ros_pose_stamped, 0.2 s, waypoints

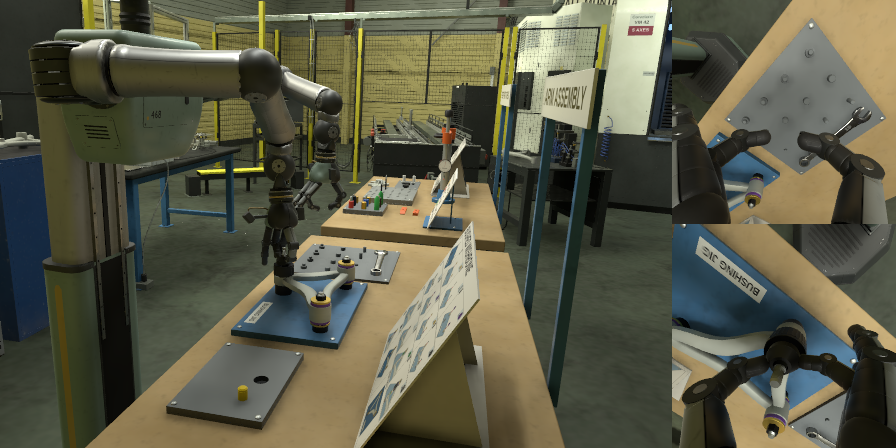R 379 91 85, 12 -14 -98, -70 69 -19, 28, tips 0 -25 129, 23 78 145, 0 21 130, -23 89 140. L 372 414 149, -1 0 -100, 72 70 -1, 27, tips 0 23 129, 23 -101 131, 0 -21 130, -23 -102 129. Base. Camera 857 -1073 499, -28 93 -24, 96 29 3
right_pose: {position: {x: 0.3792, y: 0.0915, z: 0.0851}, orientation: {x: -0.385, y: 0.918, z: -0.089, w: 0.030}}
right_gripper: {position: 0.0282}
right_thumb: {thumb_x: 0.0000, thumb_y: -0.0247, thumb_z: 0.1290}
right_index: {index_x: 0.0230, index_y: 0.0779, index_z: 0.1449}
right_middle: {middle_x: 0.0000, middle_y: 0.0213, middle_z: 0.1298}
right_ring: {ring_x: -0.0230, ring_y: 0.0886, ring_z: 0.1403}
left_pose: {position: {x: 0.3716, y: 0.4136, z: 0.1486}, orientation: {x: -0.389, y: -0.921, z: 0.001, w: 0.006}}
left_gripper: {position: 0.0269}
left_thumb: {thumb_x: 0.0000, thumb_y: 0.0233, thumb_z: 0.1286}
left_index: {index_x: 0.0230, index_y: -0.1006, index_z: 0.1310}
left_middle: {middle_x: 0.0000, middle_y: -0.0213, middle_z: 0.1305}
left_ring: {ring_x: -0.0230, ring_y: -0.1022, ring_z: 0.1293}
base: {forward: 0.0000, left: 0.0000, turn_left: 0.000}

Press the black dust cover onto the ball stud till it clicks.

right_pose: {position: {x: 0.3790, y: 0.0912, z: 0.0844}, orientation: {x: -0.385, y: 0.918, z: -0.089, w: 0.030}}
right_gripper: {position: 0.0135}
right_thumb: {thumb_x: 0.0000, thumb_y: -0.0217, thumb_z: 0.1281}
right_index: {index_x: 0.0230, index_y: 0.0775, index_z: 0.1450}
right_middle: {middle_x: 0.0000, middle_y: 0.0172, middle_z: 0.1289}
right_ring: {ring_x: -0.0230, ring_y: 0.0885, ring_z: 0.1403}
left_pose: {position: {x: 0.3717, y: 0.4134, z: 0.1486}, orientation: {x: -0.389, y: -0.921, z: 0.001, w: 0.006}}
left_gripper: {position: 0.0266}
left_thumb: {thumb_x: 0.0000, thumb_y: 0.0227, thumb_z: 0.1286}
left_index: {index_x: 0.0230, index_y: -0.1035, index_z: 0.1290}
left_middle: {middle_x: 0.0000, middle_y: -0.0214, middle_z: 0.1303}
left_ring: {ring_x: -0.0230, ring_y: -0.1015, ring_z: 0.1299}
base: {forward: -0.0001, left: 0.0002, turn_left: 0.000}
